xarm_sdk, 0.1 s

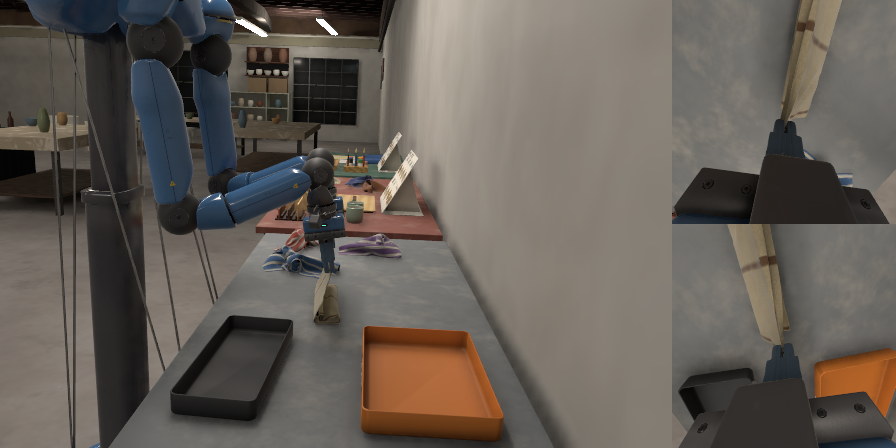R 450 -125 938, 15 1 -99, 99 7 15, 2. L 439 87 940, 15 1 -99, -99 -6 -15, 2. Base. Camera 523 -1439 1342, -4 97 -22, 100 5 4
right.set_servo_cartesian([449.6, -124.6, 938.3, 171.3, 0.0, 94.0])
right.set_gripper_position(19)
left.set_servo_cartesian([438.7, 86.9, 940.5, -171.3, -0.1, -86.4])
left.set_gripper_position(21)
base.move(0.0, 0.0, 0.0)

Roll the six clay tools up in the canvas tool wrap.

right.set_servo_cartesian([449.4, -124.7, 938.4, 171.3, 0.0, 94.0])
right.set_gripper_position(4)
left.set_servo_cartesian([438.5, 87.0, 940.6, -171.2, -0.1, -86.4])
left.set_gripper_position(50)
base.move(-0.1, 0.2, 0.0)
